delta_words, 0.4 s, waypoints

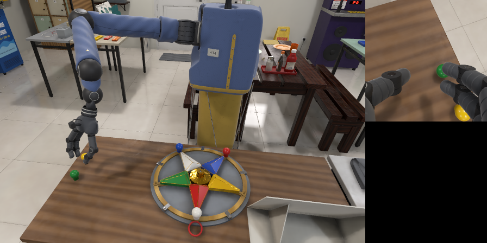R -418 687 728, -25 88 -40, -85 0 53, 47, tips 0 -36 177, 15 34 178, -15 34 178. Base. Camera 830, 1 57 82, 100 -1 0

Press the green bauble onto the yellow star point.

R left 49 down 45 away 2 tipnear 1 cw 3 tipleft 1 close 1t500500500i500500500m500500500 B500500500
